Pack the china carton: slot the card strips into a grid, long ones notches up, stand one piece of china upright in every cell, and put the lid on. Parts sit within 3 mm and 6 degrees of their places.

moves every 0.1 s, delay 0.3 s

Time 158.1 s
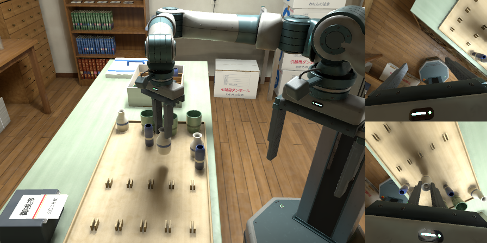C532 R489627438500600500425500566028e494563523 L562596360501600499432501573128e629555315

R502494500e500494499
R502488500e500492499
R501479500
R502472503
R502467518
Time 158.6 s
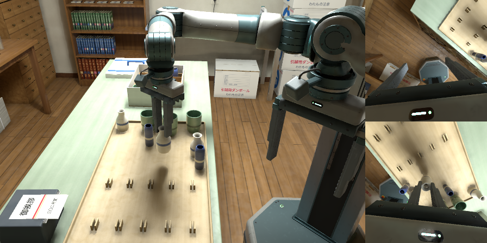C532 R489626438500600500425500566028e494563523 L562597360501600499432501573128e629555315

R503467537
R504475555
R504485566
R505494571
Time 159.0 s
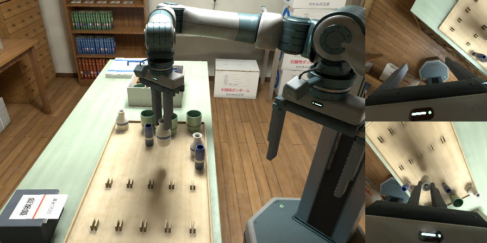C532 R489619439500600500425500566028e494559524 L562596360501600499432501573128e629555315

R504497572
R505498572
R505499572
R505499572
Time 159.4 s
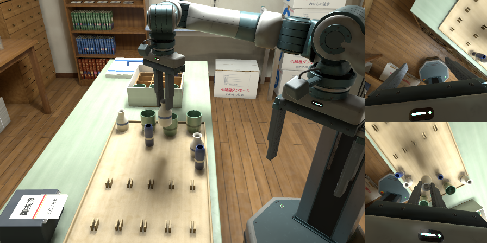C532 R490613459500600499425500566029e500559542 L562596360501600499432501573128e629555315

R505499573
R505499572
R505498573
R505498572
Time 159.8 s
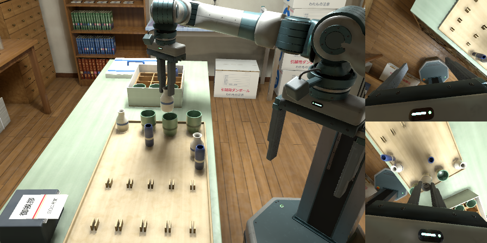C532 R490613482500600500425500566029e512563563 L562596360501600500432501573128e630555315

R505498572
R505499572
R505499572e551500533
R505499572e554490531 Le498500501
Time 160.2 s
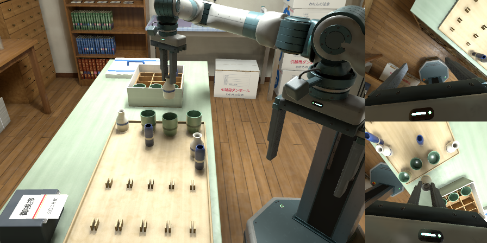C532 R491612506500600499425501566029e528567580 L562596360501600500432501573128e630555315

R505499573e556477528
R505498573e553472523
R505497573e551469519
R505497572e546476515
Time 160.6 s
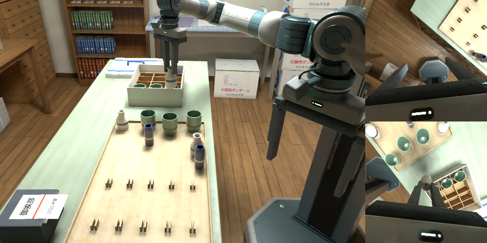C532 R492613529501600499425501566029e546568592 L562596360501600500432501573128e630555315

R504497572
R504498572
R504501571
R504506561
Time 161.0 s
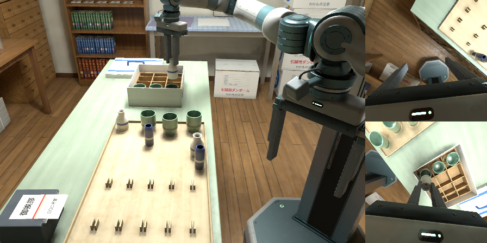C532 R493613553501600499425501566029e563559599 L562596360501600499432501573128e630555315

R504510547
R503509528
hold
hold
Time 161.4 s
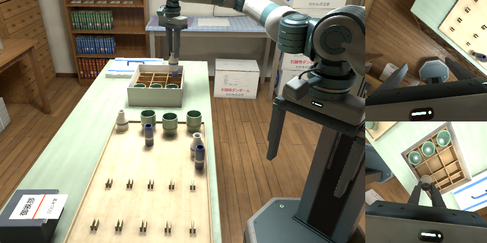C532 R493613576500600499425501566028e574557602 L562596360501600499432501573128e630555315

hold
hold
hold
hold
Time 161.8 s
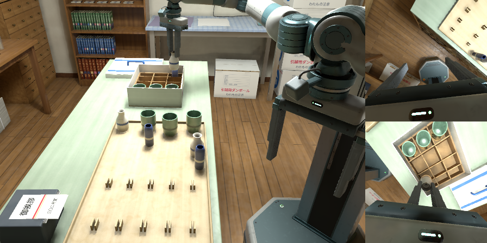C532 R494616583500600500425500566028e576557602 L562597360501600499432501573128e630555315

hold
R502498499
Re499504500
hold
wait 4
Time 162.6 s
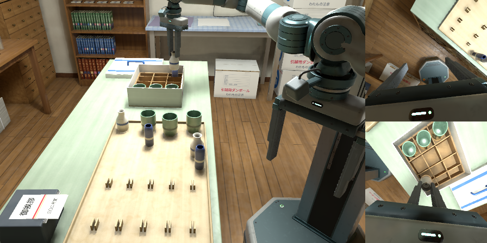C532 R494616583500600500425500566028e576557602 L562597360501600499432501573128e630555315

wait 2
R501508500
R501518500
R501530500
R502536500e501511501
R502540500
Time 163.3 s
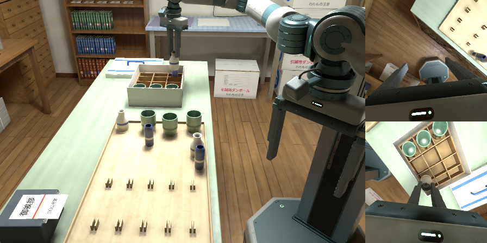C532 R494616583500600500425500566028e576558602 L562596360501600499432501573128e630555315

R502540500
R501535500
R501529500
R501522500
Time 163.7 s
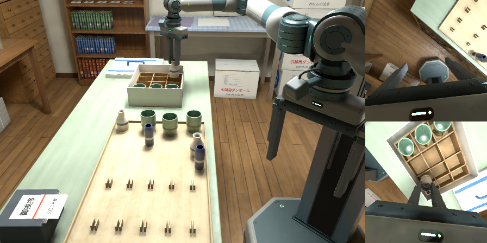C532 R494627583500600500425500566028e577560603 L562596360501600499432501573128e630555315

R502516500e499506500
R501509500e499505500
Re499505500
hold
